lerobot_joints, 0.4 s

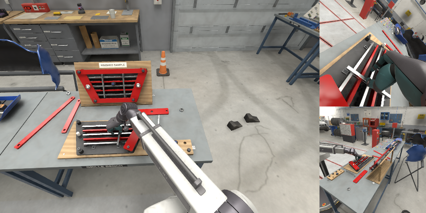R joints -32 83 91 34 -66 -67, 519 410 58, 1 0 -100, 1 100 0, 7, tips 15 29 122, 15 66 123, 6 36 86, -9 31 78, -18 32 70. Torso joints 695. Base. Head -3 47. Camera 33 168 803, 68 -4 -73, -5 -100 0
{"j1.pos": -31.7, "j2.pos": 83.5, "j3.pos": 91.1, "j4.pos": 33.6, "j5.pos": -65.6, "j6.pos": -67.4, "grip.pos": 8, "thumb_x.pos": 14.7, "thumb_y.pos": 28.8, "thumb_z.pos": 121.8, "index_x.pos": 15.3, "index_y.pos": 66.4, "index_z.pos": 122.8, "middle_x.pos": 6.2, "middle_y.pos": 36.3, "middle_z.pos": 86.4, "ring_x.pos": -8.5, "ring_y.pos": 31.3, "ring_z.pos": 78.1, "little_x.pos": -17.6, "little_y.pos": 31.9, "little_z.pos": 69.7, "t1.pos": 695.3, "forward.pos": 0.0, "left.pos": 0.0, "turn_left.pos": 0.0, "pan.pos": -3.0, "tilt.pos": 46.9}

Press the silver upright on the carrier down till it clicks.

{"j1.pos": -31.6, "j2.pos": 82.0, "j3.pos": 94.9, "j4.pos": 34.2, "j5.pos": -64.6, "j6.pos": -68.3, "grip.pos": 8, "thumb_x.pos": 15.2, "thumb_y.pos": 29.3, "thumb_z.pos": 122.0, "index_x.pos": 15.1, "index_y.pos": 66.9, "index_z.pos": 122.9, "middle_x.pos": 6.2, "middle_y.pos": 36.5, "middle_z.pos": 86.1, "ring_x.pos": -8.6, "ring_y.pos": 31.2, "ring_z.pos": 76.9, "little_x.pos": -17.4, "little_y.pos": 31.9, "little_z.pos": 70.0, "t1.pos": 694.6, "forward.pos": 0.0, "left.pos": -0.1, "turn_left.pos": 0.0, "pan.pos": -3.1, "tilt.pos": 46.9}
